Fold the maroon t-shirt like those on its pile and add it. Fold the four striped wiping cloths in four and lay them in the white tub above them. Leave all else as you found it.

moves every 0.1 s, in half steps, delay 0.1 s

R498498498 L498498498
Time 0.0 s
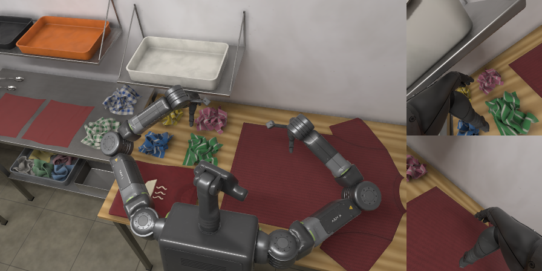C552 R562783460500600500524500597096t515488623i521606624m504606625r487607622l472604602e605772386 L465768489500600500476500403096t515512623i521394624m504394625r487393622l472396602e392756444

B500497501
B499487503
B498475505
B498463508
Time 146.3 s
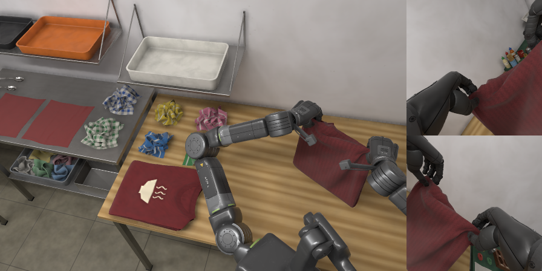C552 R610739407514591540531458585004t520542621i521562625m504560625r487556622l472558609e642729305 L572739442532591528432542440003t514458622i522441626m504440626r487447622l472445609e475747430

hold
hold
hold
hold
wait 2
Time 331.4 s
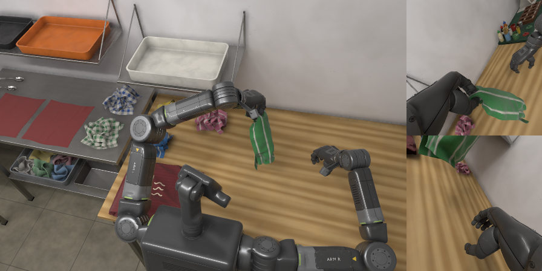C552 R585795432498600505459494591046t515516624i521578625m504577626r487579622l472580609e602777338 L524734450507599507425510435003t515459622i520441625m505441625r487446622l472443609e430724434

hold
hold
hold
hold
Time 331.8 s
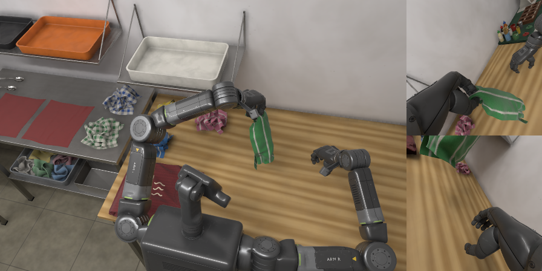C552 R585795432498600505459494591046t515516624i521578625m504577626r487579622l472580609e602777338 L524734450507599507425510435003t515459622i520441625m505441625r487446622l472443609e430724434

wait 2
R494496500500502504500 L496498500500496498500
R488494500500506510500 L492498502500490498500
R482492502500510516500 L490498504500484500500
R478490502500514520500 L488498504500480500500
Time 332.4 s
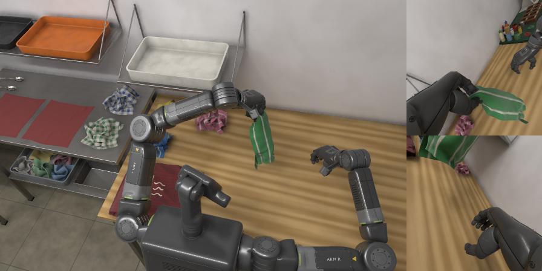C552 R584795433494600505462493592046t515516624i521578625m504577626r487579622l472580609e602777337 L523735451508599507428511431003t515459622i520441625m505441625r487446622l472443609e430723434

R476488502500516524500 L488498504500476500500
R476488502500516524500t500499500i500501500m500501500l500501500 L486498504500476500500
R476490502500516524500 L486498504500476500500
R476490504500516524500 L486500504500478500500
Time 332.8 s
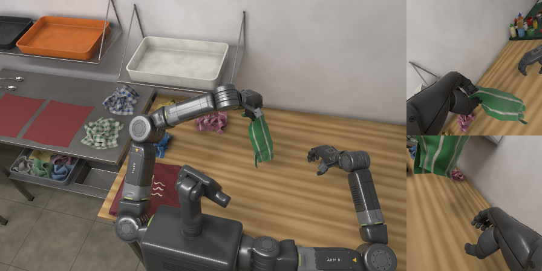C552 R579793433479598506473488596047t515516624i521578625m504578626r487579622l472580610e602777335 L521735452506599508439510421003t515459622i520441625m505441625r487446622l472443609e430721432

R474490504500516524500 L488500504502476500500e506486486
R474490504500516524500r500501500 L488498504502476500500e506486484
R476490502500516524500 L488498504500476500500e508488486
R476490502502516524500 L486498506500478500500
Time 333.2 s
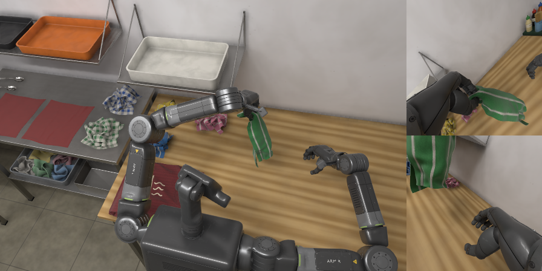C552 R574792434464593509486485598048t515515624i521579625m504578626r487579622l472581610e602777333 L519735453505599510453511412003t515459622i520441625m505441625r487446622l472443609e431719430

R476490502502516524500 L486498506500478500500
R474492502500516524500t500499500m500501500l500501500 L486500504500478500500
R474492502500514524500 L488500504500476500500
R476492502500514524500 L488500504500476500500
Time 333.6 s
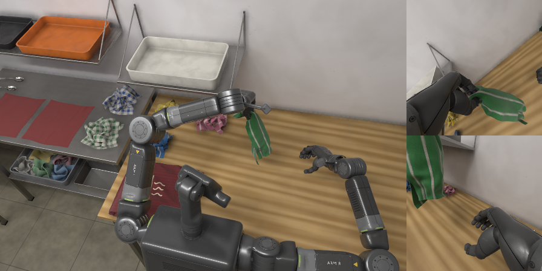C552 R569790435450586513499484599049t515515624i521579625m504579626r487579622l472581610e602776330 L517735454504599510467510406003t515459622i520441625m505441625r487446622l472443609e432718428

R476492502500516524500 L488500504500476500500
R476492502500516524500i500501500r500501500 L486498504500478500500
R472490502500516524500 L486498506500478500500
R474492502500516524500 L486500506500476500500
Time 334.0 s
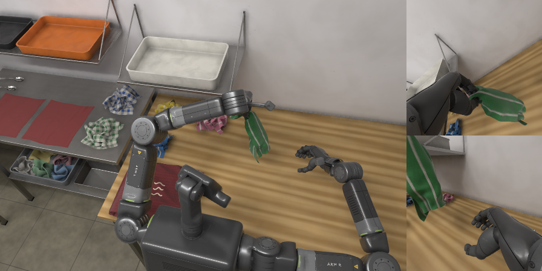C552 R564789436438576519512486598049t515515624i521579625m504579626r487580622l472582610e601774327 L515735455502599510482510402003t514458622i520441625m505441625r487446622l472443609e434717426

R474492502500516524500 L488500504500476502500e514486478
R474492502502516524500t500499500m500501500l500501500 L488500504500476500500e512480472
R474490502502516524500 L488498504502478500500e512484476
R474492500500516524500 L486500504500478500500e516492484
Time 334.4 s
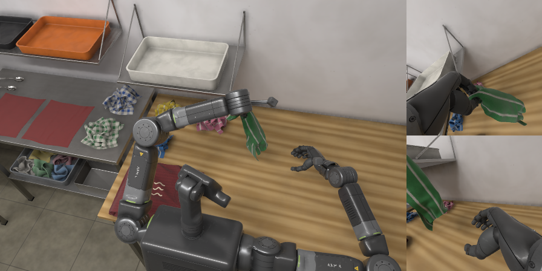C552 R559787436429565526525489596050t515514624i521579625m504580626r487580622l472582610e601773324 L513736457500599510498510401003t514458622i520441625m505440625r487446622l472443609e436714422

R472492502500516524500 L486498506500476500500e518498488
R472494502500516524500i500501500 L486500506500476500500
R472492502500516524500 L488500504500476500500
R474492502500514524500 L488498504500478500500
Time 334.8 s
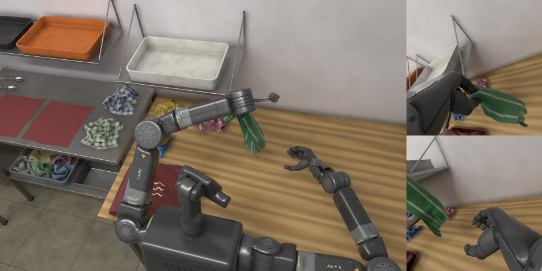C552 R554786437422553534537494593051t515514624i521580625m504580626r487580622l472583610e600772322 L511736458498599510514510402003t514458622i520441625m505440625r487446622l472443609e439713421

R478494502500512520500 L490498504500482500500
R482494500500510514500 L492498502502486500500
L494498500
hold
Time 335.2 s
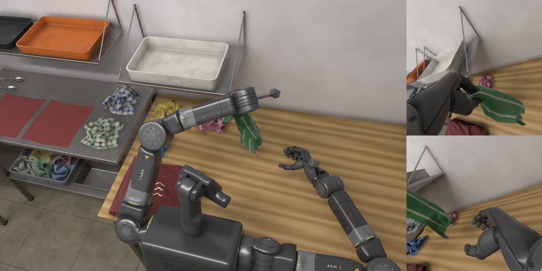C552 R550785438419543540545500590051t515514624i521580625m504580626r487580622l472583610e600772321 L510736459497599510526511404003t514458622i520441625m505440625r487446622l472443609e441714420

R496498500
hold
hold
hold
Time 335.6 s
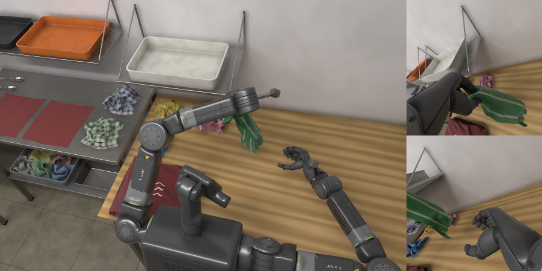C552 R550785438419543540545500589051t515514624i521580625m504580626r487580622l472583610e600772321 L509736459497599511526511404003t514458622i520441625m505440625r487446622l472443609e441714420

hold
hold
R486502502504502506500i500499500m500499500l500499500
R472506506506502510500t500502500i500497500m500497500r500498500
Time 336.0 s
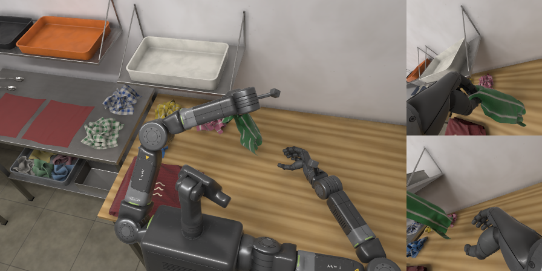C552 R550785438419543541545500589051t515514624i521580625m504580626r487580622l472583610e600772321 L509736459497599511526511404003t514458622i520441625m505440625r487446622l472443609e441714420

R460512507508504514500t500505500i500498500m500498499l500498500
R454514509510504516500t500502500i500498500m500498500l500499500
R452514509510506518500t500502500m500499500r500497500l500497500
R452512507510504518500t501507499i500495499m500497499
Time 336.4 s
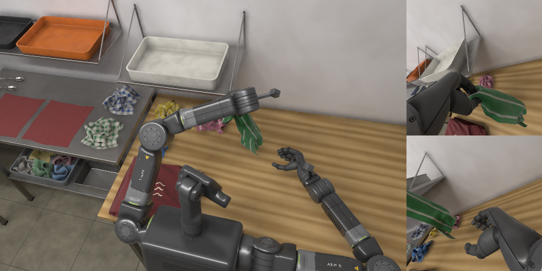C552 R543787440417532545547499588046t515517624i521578625m504578625r487578622l472581610e601775325 L509736459497599510526511404003t514458622i520441625m505440625r487446622l472443609e441714420

R456508507510504518500t500501500i500499500m500499500r500497500l500497500
R456506507510504518500t500507500i500496500m500498500l500498500
R456504507510504516500t499499501i500499501m500498501r500498500l500498500
R460500509508504512500t500504500i500498500m500499500
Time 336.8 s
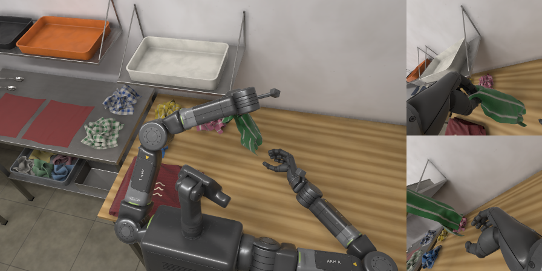C552 R534789442415519549550500587038t515522624i521574625m504576625r487575622l472577610e601784330 L509736459497599511526511404003t514458622i520441625m505440625r487446622l472443609e441714420

R462498511t500498500m500498500
R464496515m500499500
R466496518l501499500
R470496518
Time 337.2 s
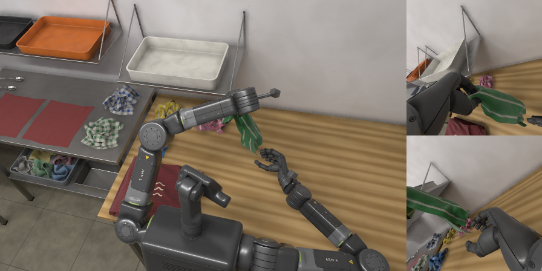C552 R527789444415514550551500586038t515521624i521573625m504574625r487574622l472577610e599793337 L509736459497599511526511404003t514458622i520441625m505440625r487446622l472443609e441714420

R474496518
R480496516
R486496512
R490496506
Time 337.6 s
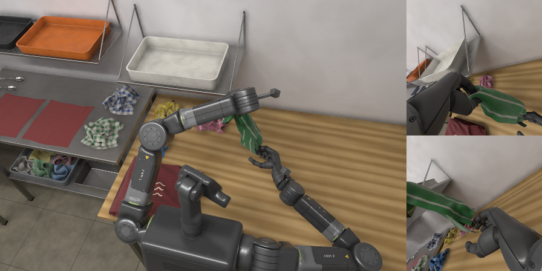C552 R523788448415514550551500586038t515520624i521573625m504574625r487574622l473576610e598798343 L509736459497599510526511404003t514458622i520441625m505440625r487446622l472443609e441714420

hold
hold
Rt500501500i500499500m500498500r500498500
Rt500502500m500499500r500497500l500497500
Rt501508499i500496500m500498500
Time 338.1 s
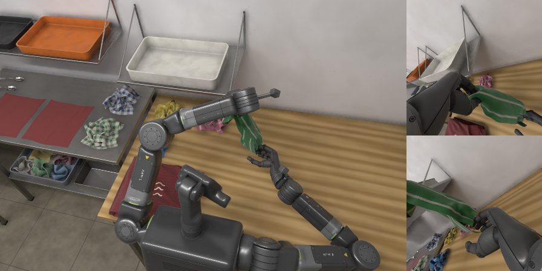C552 R522788448415514550551500586037t515521624i521573625m504572625r487573622l473575610e598798344 L509736459497599511526511404003t514458622i520441625m505440625r487446622l472443609e441714420

Rt500502500i500498500m500498500l500498500
Rt500506499i500497499m500497499
Rt499498501i500500501m500499500
Rt500499500i500500501m500498500r500497500l500499500
Rt500499500i500501500m499500500l500497500
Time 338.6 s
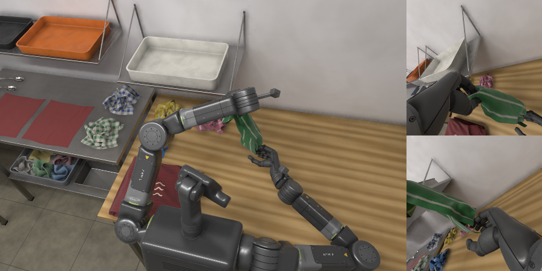C552 R522788448415514550551500586030t515525624i521570625m504570625r487571622l473573610e598798344 L509736459497599511526511404003t514458622i520441625m505440625r487446622l472443609e441714420

Rt501508499i500496499m500497500r500495500l500495500
Rt500503500i500495500m500496500l500498500
Rt500503500l500497500
Rt500501500i500499500m500499500
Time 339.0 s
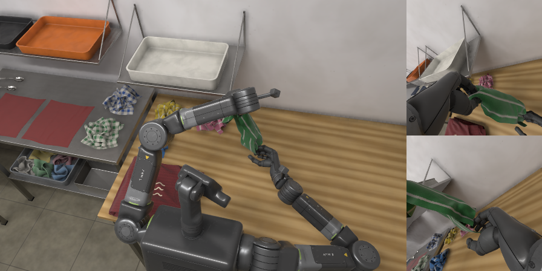C552 R522788448415514550551500586023t516529624i521567625m504567625r487566622l473569610e598798344 L509736459497599510526511404003t514458622i520441625m505440625r487446622l472443609e441714420

Rt500509498i500496498m500498499r500497500l500496500
Rt500501501i500497500m500497500
Rt500501500i500498500m500499500
Rt499496501i500502501
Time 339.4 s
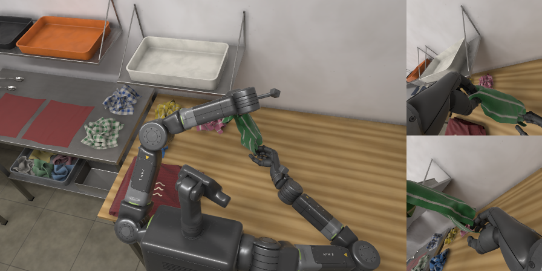C552 R522788448415514550551500586016t515533624i521563625m504564625r487563622l473566610e598798344 L509736459497599510526511404003t514458622i520441625m505440625r487446622l472443609e441714420

Rt499500500i499500500m499500500r500498500l500498500
Rt500506498i500497499m500498499r500497500l500497500
Rt500502500i500496500m500497500
Rt501503500i500498500m500499500
Rt500496502i500501501
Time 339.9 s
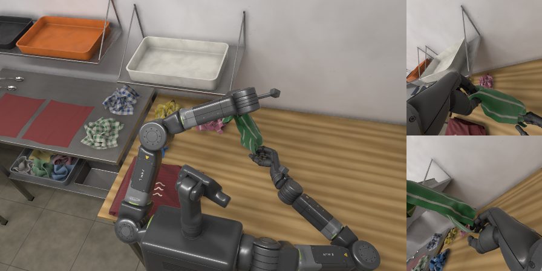C552 R522788448415514550551500586012t515534623i521561625m504562625r487560622l472563610e598798344 L509736459497599510526511404003t514458622i520441625m505440625r487446622l472443609e441714420

Rt500499500i500499500
Rt501508498i500495499m500497500
Rt500502500i500498500
Rt500505499i500498499m500499500
Rt499496501i500502500m500500501
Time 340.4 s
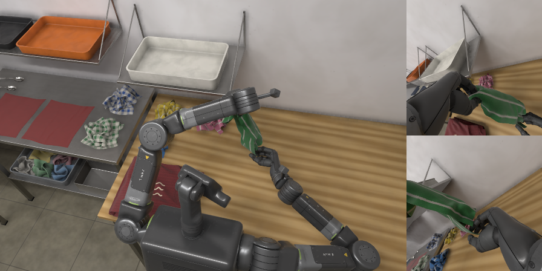C552 R522788448415514550551500586007t515537623i521558624m504561625r487560622l472563610e598798344 L509736459497599510526511404003t514458622i520441625m505440625r487446622l472443609e441714420

Rt499498501i500500501m500499501r500498500l500497500
Rt500499501i500501501m501500500r500497500
Rt501507498i500497499m500498499r500495500l500495500
Rt500501500i500499500r500498500l500499500
Rt500505498i500496499m500497499r500496500l500496500
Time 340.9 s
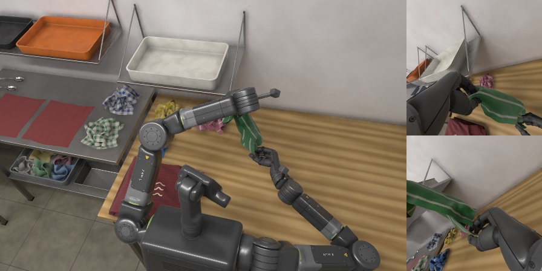C552 R522788448415514550551500586004t516539623i521557625m504559625r487556622l472558610e598798344 L509736459497599510526511404003t514458622i520441625m505440625r487446622l472443609e441714420

Rt501510497i500494498m500496499
Rt502518493i499490496m500495498
hold
Ri499490497m500496499r500499500l500499500
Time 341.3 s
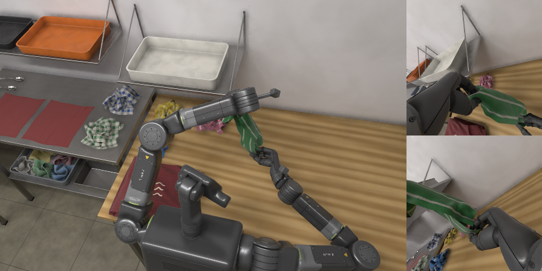C552 R522788448415514550551500586000t515542623i520556625m504556624r487553622l472555610e598798344 L509736459497599510526511404003t514458622i520441625m505440625r487446622l472443609e441714420

hold
Rt502515494r500499500l500499500
Rt502515494i500488496m501497499r500498500l500498500
Rt502515494
hold
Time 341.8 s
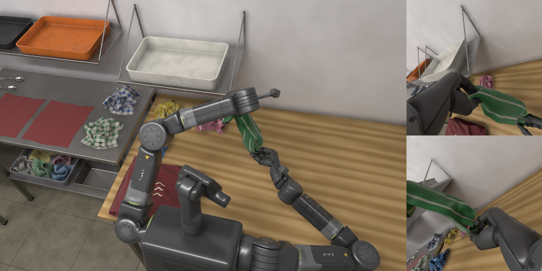C552 R522788448415514550551500586000t515544622i521557626m504552623r487552622l472554610e598798344 L509736459497599510526511404003t514458622i520441625m505440625r487446622l472443609e441714420

Ri499487495
Rr500499500l500499500
hold
hold
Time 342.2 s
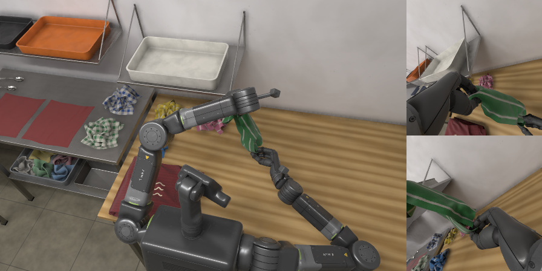C552 R522788448415514550551500586000t514545622i521557626m505552623r487551622l472553610e598798344 L509736459497599510526511404003t514458622i520441625m505440625r487446622l472443609e441714420

hold
hold
hold
hold
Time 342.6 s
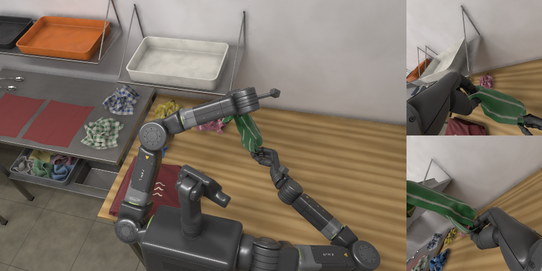C552 R522788448415514550551500586000t514545622i521557626m505552623r487550622l472552610e598798344 L509736459497599510526511404003t514458622i520441625m505440625r487446622l472443609e441714420

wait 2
R506492494498498494500 L496498498498504500500
R518484490496496488500 L494498496498512500500
R530472486492494480500 L490500494500520500500
R538464485490492476500 L488502494500526500500
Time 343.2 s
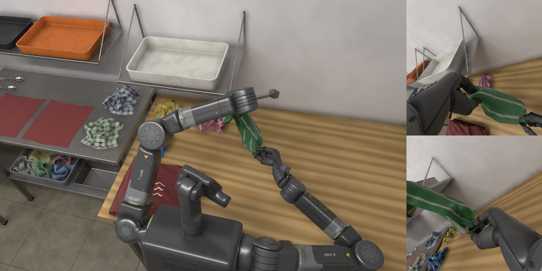C552 R525786447415521548549499587000t514545622i521557626m505552623r487550622l472552610e600790341 L509737458497599510519510402003t514458622i520441625m505440625r487446622l472443609e439713421

R540456483488492472500 L486502494500528498500
R540454483488490472500 L488504494500528498500
R534454482488490472500 L488504492500528500500
R530454484488488472500 L488506494500528500500e462502513
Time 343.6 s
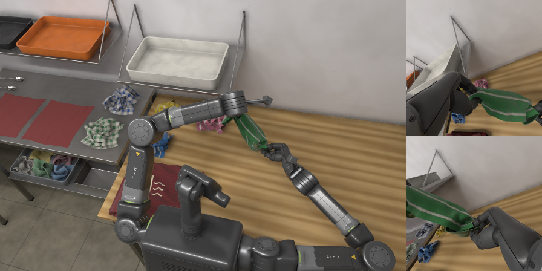C552 R534779444418541541543497590000t514546622i521557626m505552623r487550622l472552610e602778336 L507738457500599510500510401003t514458622i520441625m505440625r487446622l472443609e430714425

R526450486490488472500 L486506494500526500500
R524446488492486472500 L482508492500524500500l500501500
R524442488494486472500e502484520 L480512490500524500500
R524442488494488472500m500498500e500482530 L480516492500524500500
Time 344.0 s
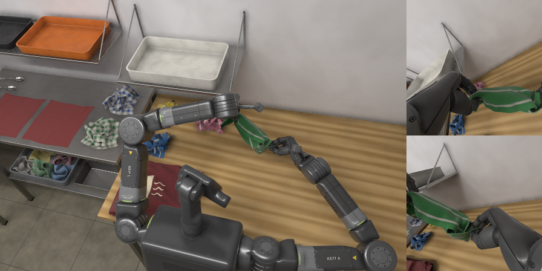C552 R540769441424558531534494594000t514546622i521557626m505552623r487550622l472552610e602774339 L504740456501599511483511402003t515458622i520441625m505440625r487446622l472444609e422715428

R522440490492488470500e499478540 L480518492500522498500
R518438490492488470500 L482522492498524498500
R514438492494488472500t503513494i499486495 L484522490498524500500
R510440494494488472500 L484524490500524500500
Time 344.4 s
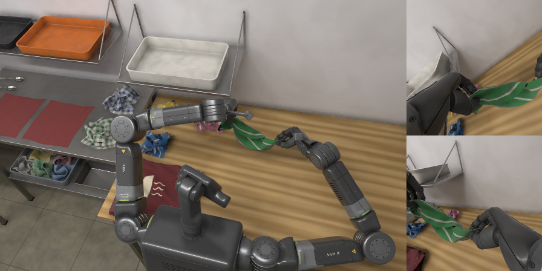C552 R545758439435573523525493596000t514546622i521557626m505551624r487550622l472552610e602770347 L501744454503599510467510406003t515458622i520441625m505441625r487446622l472444609e414718432

R506440496494488472500 L488524490500522498500
R498440496494488470500 L490526490498522496500
R492440496496490470500m500498499 L494530490494520492500
R488442496498490470500 L496532490492518488500
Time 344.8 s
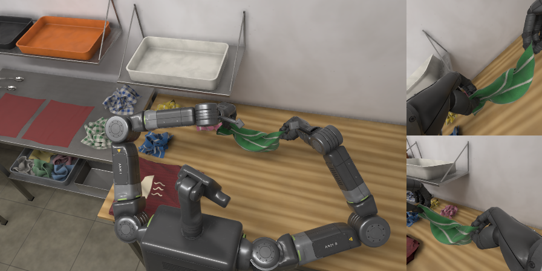C552 R546747438450585515516492598000t514546622i522557626m504551624r487550622l472552610e599763360 L500750453507599508454510412003t516459622i520441625m505441625r487446622l472444609e408723436

R484444498498492470500 L498536490490518486500
R482444498498492470500 L500540488490518486500
R478444500498492470500 L504542488492518486500
R476446500500490470500 L506542488492518488500
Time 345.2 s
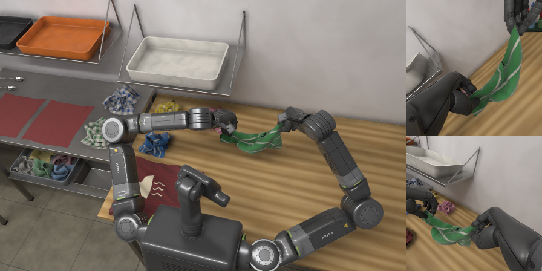C552 R544737438467594512508490599000t514546621i522557626m504551624r487550622l472552610e594753370 L501758450517599500444510418003t516459622i520441625m505441625r487446622l472444609e402732441

R476454500500492474500 L506536488494516490500
R480466500500494482500 L504528490494512492500e488524510
R488480500500498490500e488478508 L500516494496506494500
L498506498t501487495i500510497m500504499
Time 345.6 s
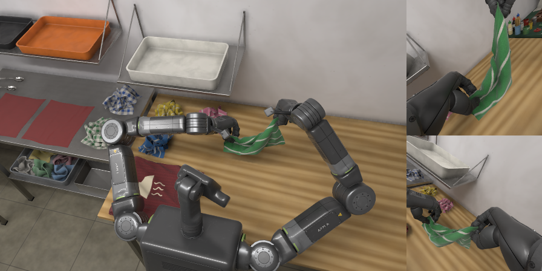C552 R541731438480597511502490599000t514546621i522557626m504551624r487550622l472552610e589745374 L503764449522597495438510422003t516459622i520441625m505441625r487446622l472444609e399737443

L498498498498498496500t500491497i500508498m500503499
R498498498 Lt500493498i500507498
L498500500498496496500t500497499i500504499m500502500r500498500l500498500
Lt499503501i500500499m499500500r500495500l500495500
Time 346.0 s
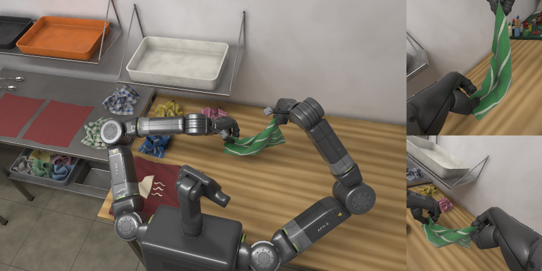C552 R541730438480597511503489599000t514546621i522557626m504551624r487550622l472552610e589744374 L503764449525597494439511421003t516459623i521442625m504441625r487446622l472444609e398737443

L496500500498498496500t499511501i500495500m500495500r500492499l500492500
L496498498498498496500t499508501i500497500m500498500r500495499
L496500498496496496500t499511501i500492501m500493501r500491500l500492500
L498500498496496496500t500504500i500498500m500498500r500496500l500496500
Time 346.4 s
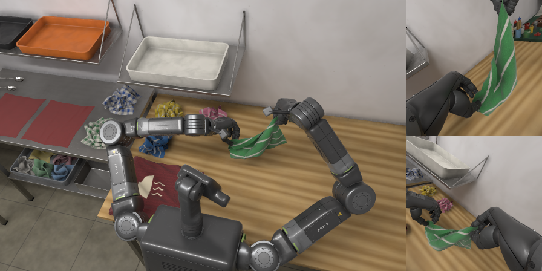C552 R541730438480597511503489599000t515546621i522557626m504551624r487550622l472552610e589745374 L503765449527596493441511420017t515469624i521437625m504437625r487438621l472436609e398738443

L494502500492492490500t500507500i500493500m500493500r500492500l500492500
L490504502490488484500t500501500i500499500m500499500r500499500l500498500
L482506504486486480500t500506500i500494500m500494500r500494500l500494500
L476508506484484478500t500502500i500498500m500498500r500498500l501498500
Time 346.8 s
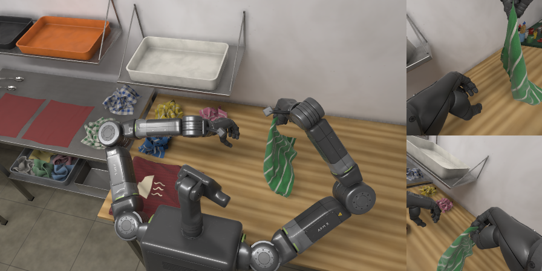C552 R541730438480597511503489599000t514546621i522557626m504551624r487550622l472552610e589745374 L502766449536593489448511415027t515474624i521432625m504432626r487432621l472430609e394741444

L472512506484484478500t500506500i500494500m500494500r500494500l501494500
L472514508484484478500t500502500i500498500m500498500r500498500l500498500
L474514508484484478500t500506500i500494500m500494500r500494500l500494500
L478514506484482478500t500502500i500498500m500498500r500498500l500499500
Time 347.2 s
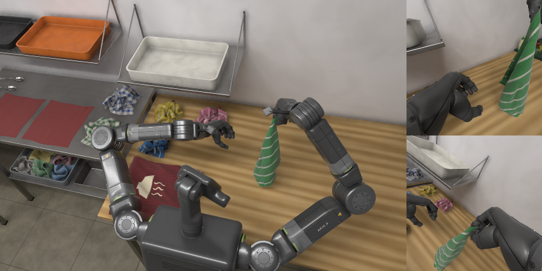C552 R541730438480597511503489599000t514546621i522557626m504551624r487550622l472552610e589745374 L497768451552584484459508409036t515479624i521427625m504427626r487427622l472425610e385748443

L482516504486484478500t500506500i500495500m500495500r500495500l500495500
L488518502486484478500
L494522502488484476500e478530498
L498522500490484476500
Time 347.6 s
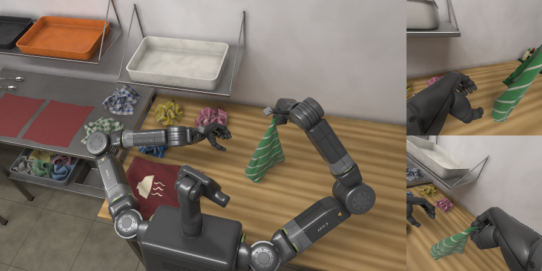C552 R541730438480597511503489599000t514546621i522557626m504551624r487550622l472552610e589745374 L495772452566573484471505404046t514484624i521423625m504423626r487422621l472420610e379755443

L502524498490484476500
L504526498490484476500
L508530496490484474500
L510532496490484476500
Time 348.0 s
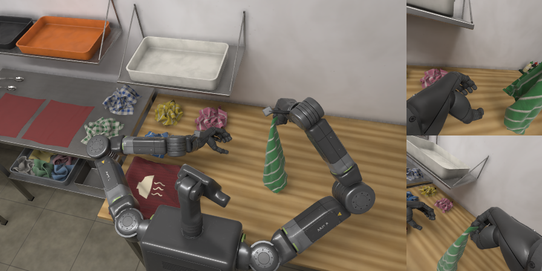C552 R541730438480597511503489599000t514546621i522557626m504551624r487550622l472552610e589745374 L497777452579560488482503402047t514484624i521423625m504422626r487422621l472420610e377762443

L510526496492486480500
L508518496494490484500
L504508496
hold
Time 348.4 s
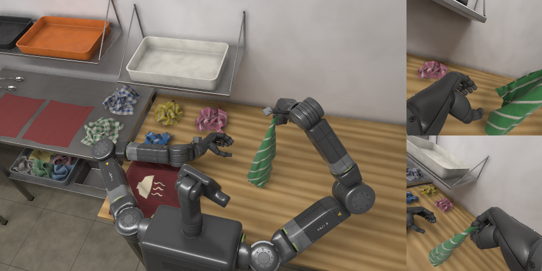C552 R541730438480597511503489599000t514546621i522557626m504551624r487550622l472552610e589745374 L499781451586550491490500401047t514484624i521423625m504422626r487422621l472420610e379770445

hold
hold
hold
L500498500
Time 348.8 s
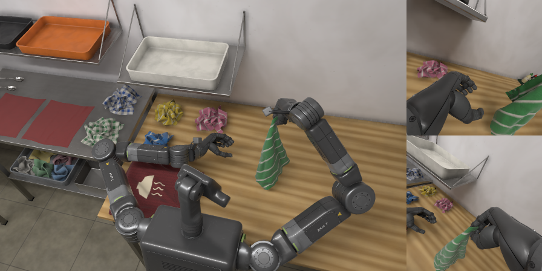C552 R541730438480597511503489599000t514546621i522557626m504551624r487550622l472552610e589745374 L499781451586550491490500401047t514484624i521423625m504422626r487422621l472420610e379770445

R500500500
L500498500
hold
hold
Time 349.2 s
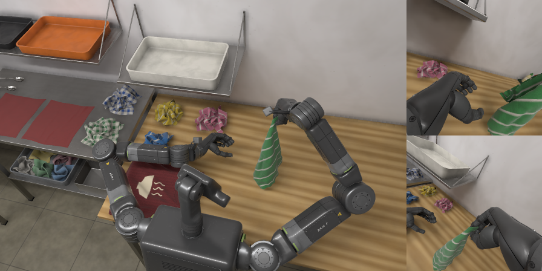C552 R541731439480597511503489599000t514546621i522557626m504551624r487550622l472552610e589745374 L499781452586550491490500401047t514484624i521423625m504422626r487422621l472420610e379770445

hold
hold
hold
hold
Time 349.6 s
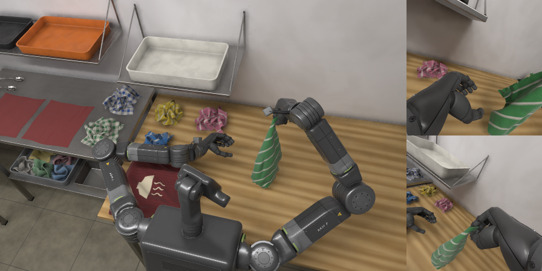C552 R541731438480597511503489599000t514546621i522557626m504551624r487550622l472552610e589745374 L499781452586550491490500401047t514484624i521423625m504422626r487422621l472420610e379770445

hold
hold
hold
hold
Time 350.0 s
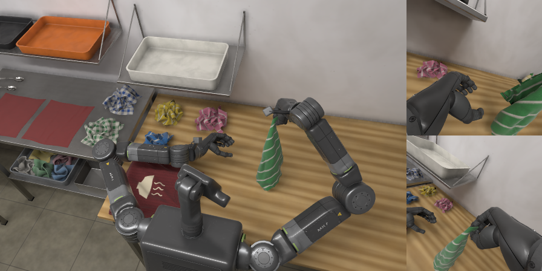C552 R541731438480597511503489599000t514546621i522557626m504551624r487550622l472552610e589745374 L499781452586550491490500401047t514484624i521423625m504422626r487422621l472420610e379770445

hold
hold
hold
hold
